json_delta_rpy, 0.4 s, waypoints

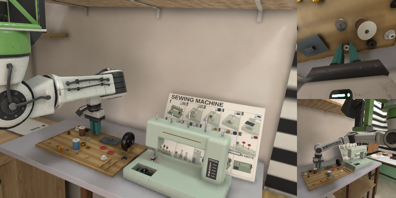R 880 318 30, 9 0 -100, -10 99 0, 20. Base. Camera 126 -556 540, 78 57 -27, 60 -79 6

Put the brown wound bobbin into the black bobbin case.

{"arm": {"position": {"x": -0.9, "y": -4.9, "z": 31.5}, "grip": 0.10}, "base": {"forward": -0.1, "left": 0.0, "turn_left": 0.0}}
